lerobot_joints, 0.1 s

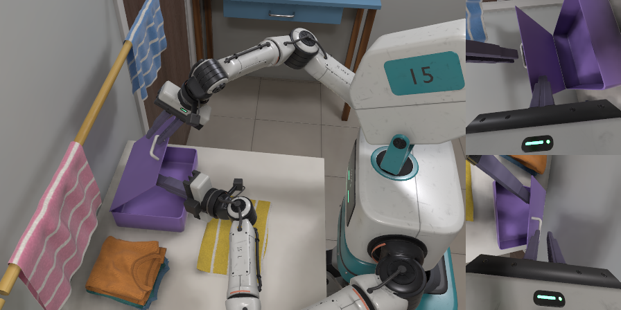R joints 119 15 -97 71 88 -77 -37, 648 -55 252, 59 5 -80, 80 6 60, 19. L joints 81 37 -84 116 8 -59 -10, 623 30 181, 92 -35 -18, -17 6 -98, 0. Torso joints 207. Base. Camera 291 681 1054, 14 -66 -74, -98 -20 0
{"right_j1.pos": 119.3, "right_j2.pos": 14.8, "right_j3.pos": -96.9, "right_j4.pos": 70.6, "right_j5.pos": 87.8, "right_j6.pos": -77.3, "right_j7.pos": -37.2, "right_grip.pos": 15, "left_j1.pos": 80.9, "left_j2.pos": 36.8, "left_j3.pos": -84.4, "left_j4.pos": 115.9, "left_j5.pos": 7.6, "left_j6.pos": -58.9, "left_j7.pos": -10.2, "left_grip.pos": 0, "t1.pos": 207.1, "forward.pos": 0.0, "left.pos": 0.0, "turn_left.pos": 0.0}

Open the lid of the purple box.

{"right_j1.pos": 121.2, "right_j2.pos": 16.4, "right_j3.pos": -96.5, "right_j4.pos": 73.4, "right_j5.pos": 89.5, "right_j6.pos": -79.3, "right_j7.pos": -34.8, "right_grip.pos": 15, "left_j1.pos": 81.2, "left_j2.pos": 36.8, "left_j3.pos": -84.3, "left_j4.pos": 115.7, "left_j5.pos": 8.0, "left_j6.pos": -58.8, "left_j7.pos": -10.4, "left_grip.pos": 0, "t1.pos": 206.5, "forward.pos": 0.0, "left.pos": 0.0, "turn_left.pos": 0.0}
